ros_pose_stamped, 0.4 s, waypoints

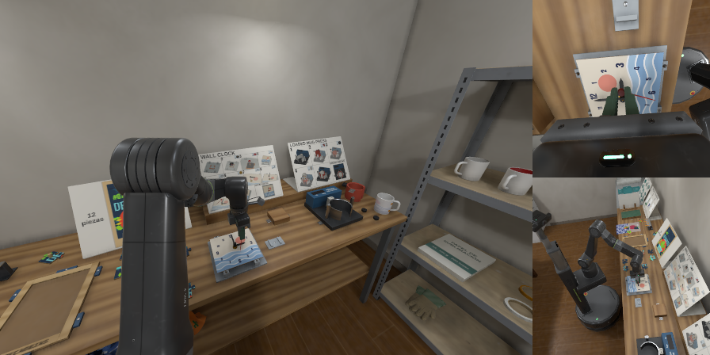R 349 -445 87, 0 -1 -100, -91 42 0, 11. Base. Camera -109 -71 633, 59 -68 -44, -76 -65 0
pose: {position: {x: 0.3490, y: -0.4453, z: 0.0867}, orientation: {x: 0.537, y: -0.844, z: 0.003, w: 0.002}}
gripper: {position: 0.0114}
base: {forward: 0.0000, left: 0.0000, turn_left: 0.000}

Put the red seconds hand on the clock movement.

pose: {position: {x: 0.3610, y: -0.4164, z: 0.0847}, orientation: {x: 0.474, y: -0.881, z: 0.002, w: 0.000}}
gripper: {position: 0.0000}
base: {forward: -0.0004, left: 0.0002, turn_left: 0.000}
